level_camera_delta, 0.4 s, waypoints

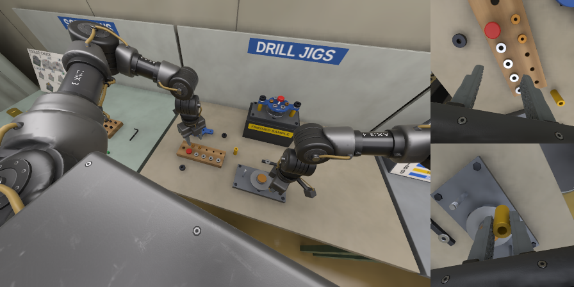R 242 580 202, 0 100 0, -62 0 -78, 21. L -98 541 414, 0 100 0, 80 0 59, 51. Base. Head 27 54. Camera 711, 0 81 59, 100 0 0

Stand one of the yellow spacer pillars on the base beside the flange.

R557471538500500500479 L500500500 B500500500
